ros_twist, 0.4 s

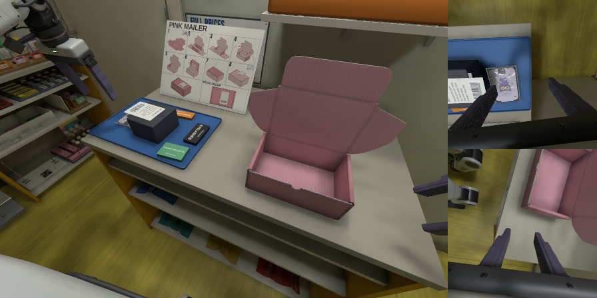R 368 -256 950, 25 18 -95, 97 0 26, 50. L 568 577 925, 21 -1 -98, 4 100 0, 108. Base. Head 16 45. Camera 148 22 1218, 68 20 -71, 28 -96 0

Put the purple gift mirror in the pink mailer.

right_twist: {linear: {x: 0.000, y: 0.000, z: 0.000}, angular: {x: 0.00, y: 0.00, z: 0.00}}
right_gripper: {position: 0.050}
left_twist: {linear: {x: 0.000, y: 0.000, z: 0.000}, angular: {x: 0.00, y: 0.00, z: 0.01}}
left_gripper: {position: 0.108}
cmd_vel: {linear: {x: 0.012, y: 0.000}, angular: {z: -0.087}}
head: {pan: 0.00, tilt: 0.00}
